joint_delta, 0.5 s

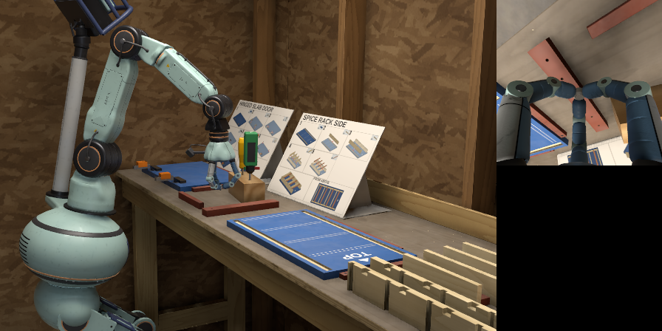R joints 45 2 119 10 50 -81, 268 -262 69, 2 -2 -100, 86 50 1, 10, tips 0 -13 132, 11 7 132, -11 7 132. Torso joints 162. Base. Camera -621 -2127 548, 46 87 -19, 88 -47 0

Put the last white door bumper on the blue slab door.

R326368590476454731490t500503498i495496497m504498497 B500500500
